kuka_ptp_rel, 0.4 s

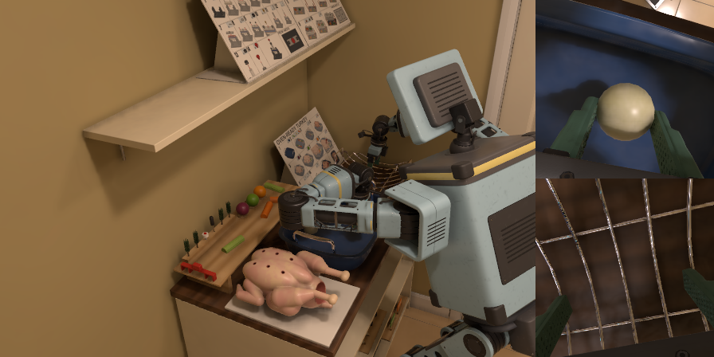R joints 125 20 -117 63 -71 66 7, 657 -169 88, 12 7 -99, 50 -86 0, 110. L joints 110 46 -89 132 -93 90 -63, 360 165 94, -1 -1 -100, -52 85 0, 52. Torso joints 428. Base. Camera -703 1115 1097, 76 -42 -49, -52 -85 -7

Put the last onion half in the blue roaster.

R: PTP_REL {A1 0.17, A2 0.03, A3 0.01, A4 0.11, A5 -0.01, A6 0.05, A7 0.08}
L: PTP_REL {A1 -5.73, A2 -3.68, A3 -5.09, A4 -2.15, A5 -8.95, A6 -3.86, A7 1.54}
L: GRIP(49.6)
